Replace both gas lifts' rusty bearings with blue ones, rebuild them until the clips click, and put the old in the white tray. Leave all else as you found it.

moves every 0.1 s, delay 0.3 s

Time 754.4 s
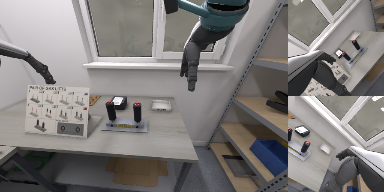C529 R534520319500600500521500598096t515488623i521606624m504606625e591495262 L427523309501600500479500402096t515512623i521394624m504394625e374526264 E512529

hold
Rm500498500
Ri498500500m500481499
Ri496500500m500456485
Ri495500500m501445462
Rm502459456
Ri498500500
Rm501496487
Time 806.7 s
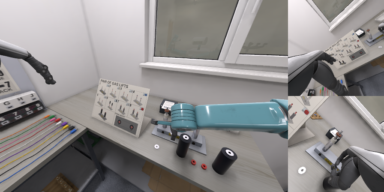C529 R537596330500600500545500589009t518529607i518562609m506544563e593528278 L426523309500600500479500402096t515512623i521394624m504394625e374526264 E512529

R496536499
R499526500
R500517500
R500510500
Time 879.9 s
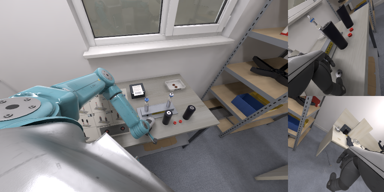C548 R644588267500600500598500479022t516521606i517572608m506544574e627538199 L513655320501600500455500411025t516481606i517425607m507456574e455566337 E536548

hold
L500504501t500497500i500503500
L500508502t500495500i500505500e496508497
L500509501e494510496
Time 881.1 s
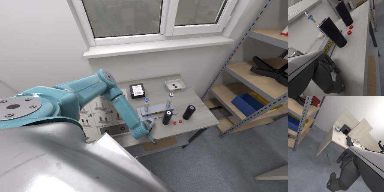C548 R645588267500600500598500479022t516521606i517572608m506544574e627539199 L513659321500600500456500410013t517474606i518436608m507456574e456569336 E536548

Lt501497498i501503498m500500499
Lt501494497i501505496m500500497
L500500500i501506497
L500499500m500500497
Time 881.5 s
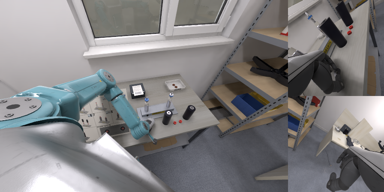C548 R645588267500600500598500479022t516521606i517572608m506544574e627539199 L513659321500600500456500410011t517473607i518439608m507456574e455569336 E536548

L500497500i501508497m500500497e494502500
L500493500m500500497e491502500
L500490500e491499500
L501485501m500500497
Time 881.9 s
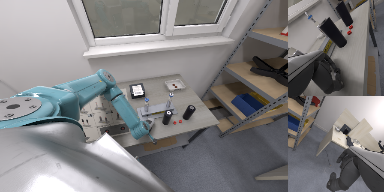C548 R644588267500600500598500479022t516521606i517572608m506544574e627539199 L512658321500600500456500410009t518471607i518437608m507456570e455568336 E536548

L500481500
L500472500
L500464501t499496497i502508496m500500497
L500456502e493475509
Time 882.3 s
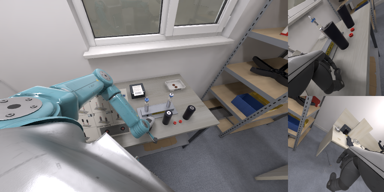C548 R645588267500600500598500479022t516521606i517572608m506544574e627539199 L513654321500600500456500410009t518471607i518437608m507456567e452568337 E536548

L499451504500498500500e492472509
L498450509500496500500m500499499e491471507
L497452516500493501500e487471506
L495457525500489501500e485473504
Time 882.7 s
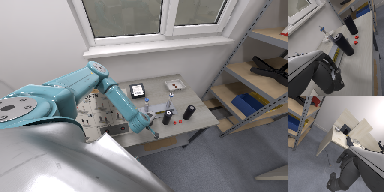C548 R645588267500600500598500479022t516521606i517572608m506544574e627538199 L513637321500600500456500410009t518471607i518437608m507456564e449561339 E536548

L493461532500486500500e484476501
L493465537500484500500e484476501
L493468540500483500500
L493472539500484501500
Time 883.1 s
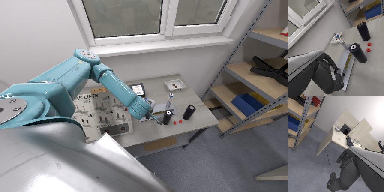C548 R645588267500600500598500479022t516521606i517572608m506544574e627538199 L511618329500600500467500406009t518471607i519437608m507455563e444549342 E536548

L493477535500485501500
L494488526500488500500
L496498517500492500500
L499504509
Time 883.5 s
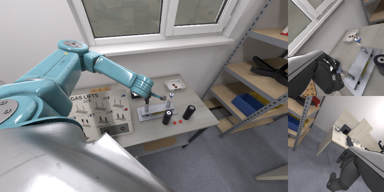C548 R644587267500600500598500479022t516521606i517572608m506544574e627538199 L508605345500600500490500401010t518471607i519437608m507455563e438540342 E536548

L500505503
L500504500
L500503499
hold
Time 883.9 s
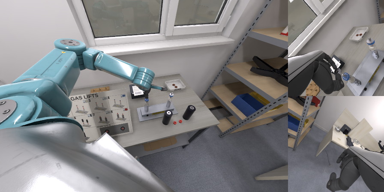C548 R644588267500600500598500479022t516521606i517572608m506544574e627538199 L507604352500600499500499400010t518471607i519437608m507455563e436539341 E536548

hold
hold
L500500500502500496500
L499502500503500492500
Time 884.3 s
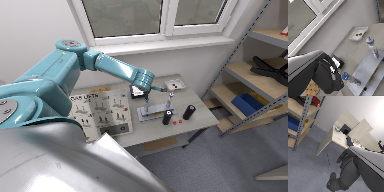C548 R644588267500600500598500479022t516521606i517572608m506544574e627538199 L506605351500600500500500400010t518471607i519437608m507455563e437540341 E536548

L498505500
L499509500501500498500
L500511500
L501513500
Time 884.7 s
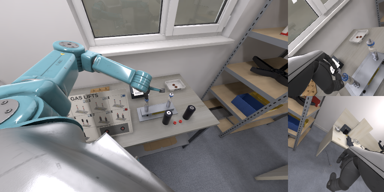C548 R644588267500600500598500479022t516521606i517572608m506544574e627538199 L506606351506600502500502400010t518471607i519437608m507455563e434541341 E536548

L500511500
L500507500
L500504500
hold
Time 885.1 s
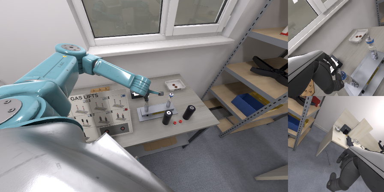C548 R644588267500600500598500479022t516521606i517572608m506544574e627538199 L507610351507600503500503400010t518471607i519437608m507455563e434543340 E536548

hold
hold
L500504500e501497501
L500509500
L500510500
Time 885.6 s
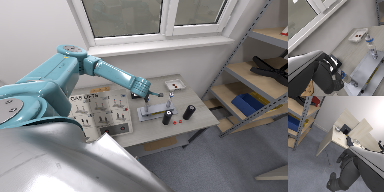C548 R644588267500600500598500479022t516521606i517572608m506544574e627538199 L506612351507600503500503400010t518471607i519437608m507455563e434544341 E536548

L500508500
L500505500
hold
hold
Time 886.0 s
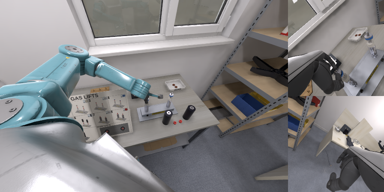C548 R644588267500600500598500479022t516521606i517572608m506544574e627538199 L507615352507600503500503400010t518471607i519437608m507455563e435544341 E536548

hold
Lt499498499i500504498
L500501500t499500500i500501500
Lt500501500i500499500
L500500500t500502500i500498500
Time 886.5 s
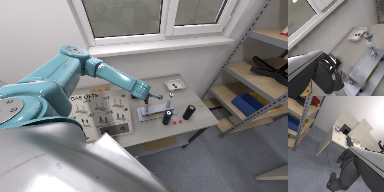C548 R644588267500600500598500479022t516521606i517572608m506544574e627538199 L507616352507600503500503400009t518471607i519437608m507455563e436545341 E536548

L500496500t500503500i500497500
L500491500t500505500i500494500m500501502
L500486500t499507501i499492500m500501506
L500483500t499505499i498493499
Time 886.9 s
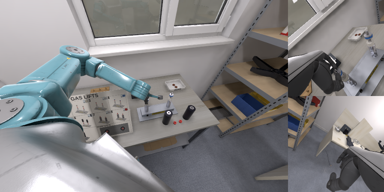C548 R644588267500600500598500479022t516521606i517572608m506544574e627538199 L507616352507600503500503400011t518472607i518437608m507455563e436545341 E536548

L500485500t499502499m500500506
L500489500i499499499m500500506
L500493500
hold
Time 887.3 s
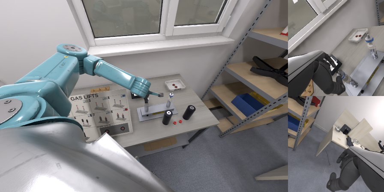C548 R644588267500600500598500479022t516521606i517572608m506544574e627538199 L507611351507600503500503400021t517479607i517429608m507456568e434543341 E536548

hold
hold
Lt500501501i500499502m499500501
Lt501505509i500492511m499499512
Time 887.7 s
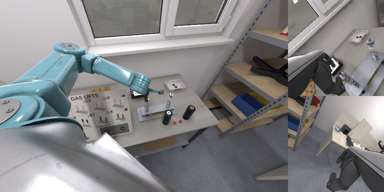C548 R644588267500600500598500479022t516521606i517572608m506544574e627538199 L506608351507600503500503400022t517479606i517427607m507456574e434542341 E536548

Lt502517516i501480517m498487534
Lt500527515i505473513m499457547
Lt500527508i507478505m501443537
Lt498516502m502452517
Lt498508499i503495500m502474502
hold
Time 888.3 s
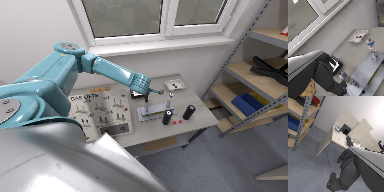C548 R644588267500600500598500479022t516521606i517572608m506544574e627538199 L506608351507600503500503400054t518494622i518407624m505444609e434542341 E536548

hold
L509498496500501500500t499494501i500510501m500506500
L519496490500503501500t499488501i500516501m500513500
L532501484500506502500t500488501i500514501m500513500e535500507
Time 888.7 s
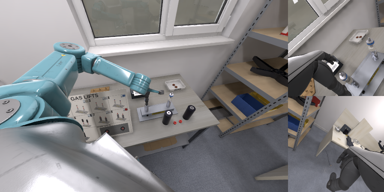C548 R644588267500600500598500479022t516521606i517572608m506544574e627538199 L506608351507600503500503400096t516512623i523394624m507395625e434542341 E536548

L541509479499508503500i501505500m500505500e547504506
L546515477499509503500t500495500i500502500m500505500e552508503
L546517477499509503500t500498500i500501500m500501500e551511499
L544519477499509502500t500494500i500504500m500504500e549512495
